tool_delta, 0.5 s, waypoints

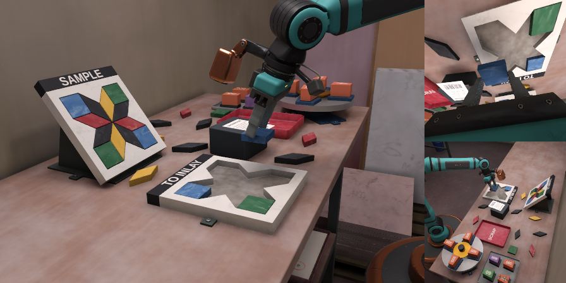R 88 240 760, -31 94 17, -47 0 -88, 54. Camera 367, -1 34 94, 100 3 0

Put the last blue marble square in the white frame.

R570506546500500499491
